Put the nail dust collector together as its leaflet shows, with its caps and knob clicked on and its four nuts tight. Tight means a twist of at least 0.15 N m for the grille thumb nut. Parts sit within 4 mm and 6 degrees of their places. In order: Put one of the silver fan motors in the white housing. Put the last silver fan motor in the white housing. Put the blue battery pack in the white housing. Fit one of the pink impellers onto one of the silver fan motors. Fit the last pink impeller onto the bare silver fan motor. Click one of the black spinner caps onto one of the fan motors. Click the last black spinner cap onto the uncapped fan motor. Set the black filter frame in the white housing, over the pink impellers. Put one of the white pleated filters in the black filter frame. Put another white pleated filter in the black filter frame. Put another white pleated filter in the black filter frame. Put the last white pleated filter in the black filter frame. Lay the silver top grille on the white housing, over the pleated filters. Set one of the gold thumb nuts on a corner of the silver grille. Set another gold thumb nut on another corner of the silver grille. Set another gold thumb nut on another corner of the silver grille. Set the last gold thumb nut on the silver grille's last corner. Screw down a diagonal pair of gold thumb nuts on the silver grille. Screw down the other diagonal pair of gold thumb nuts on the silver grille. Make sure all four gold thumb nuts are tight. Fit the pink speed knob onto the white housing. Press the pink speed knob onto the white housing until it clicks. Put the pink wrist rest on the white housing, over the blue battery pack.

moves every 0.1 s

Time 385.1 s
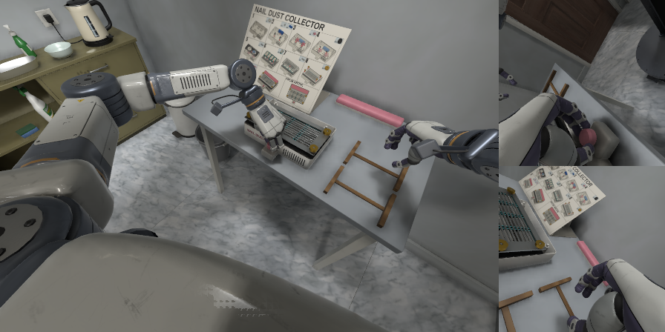C555 R593592324502598520507480598035t515522624i523571625m506572625r490540566l478539559e641552224 L520615354523596517443499582018t515469623i524435625m506436624r490458556l478458551e424563336 E523554

L499503500501500499500
L499504500
L500504500
L500503500
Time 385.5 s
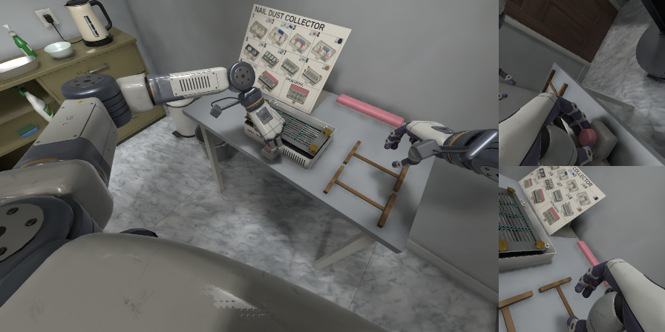C555 R593592324502598520507480598035t515522624i523571625m506572625r490540566l478539559e641552224 L520616354524595518443499582018t515469623i524435625m506436624r490458556l478458551e423563335 E523554

hold
L500501500
hold
hold
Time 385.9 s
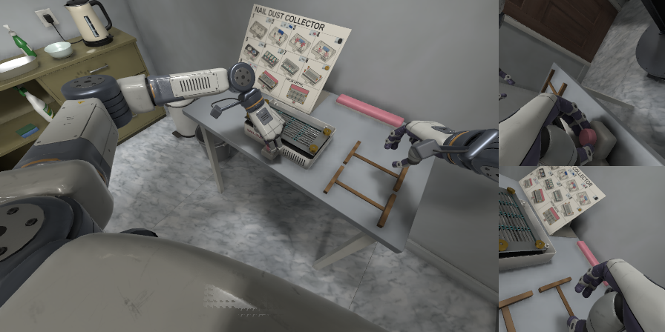C555 R593592324502598520507480598035t515522624i523571625m506572625r490540566l478539559e641552224 L520617354524595518443499582018t515469623i524435625m506436624r490458556l478458551e423564335 E523554

L500502500
L500503500t501492498i499505499m500504499r500499500
Lt500497500i500502500m500501500
Lt500501500i500499500m500499500r500501500
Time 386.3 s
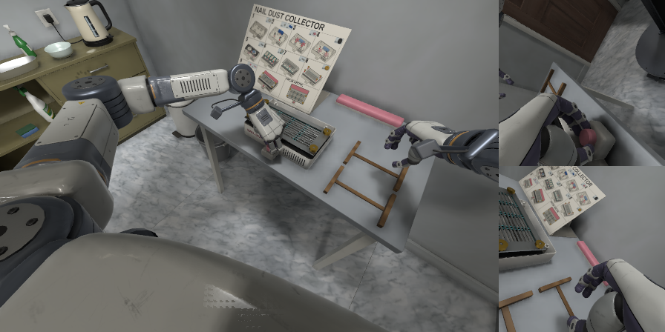C555 R593592324502598520507480598035t515522624i523571625m506572625r490540566l478539559e641552224 L520618354524595518443499582020t515470624i524435625m506436625r490457556l478458551e423564335 E523554

Lt500503500i500497500m500497500r500501500
Li500497500m500497500
Lt500502500
Lt500503500m500498500r500501502l500501502
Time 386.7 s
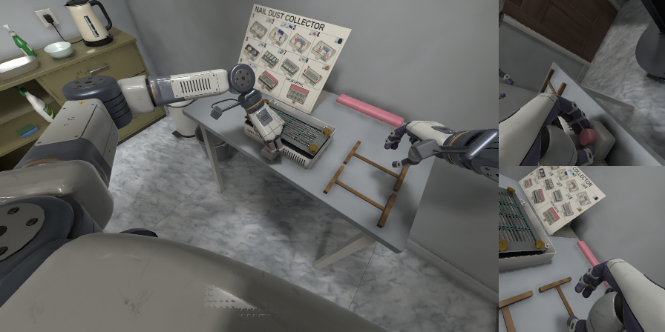C555 R593592324502598520507480598035t515522624i523571625m506572625r490540566l478539559e641552224 L520618354524595518443499582025t515472624i524432625m506433625r490458556l478458551e424564335 E523554

Lt500503500i500499500m500498500r500501503l500501503
Lr500501507l501502506
Lt500502500i500499500l500501504
L500499500m500499500l500500503
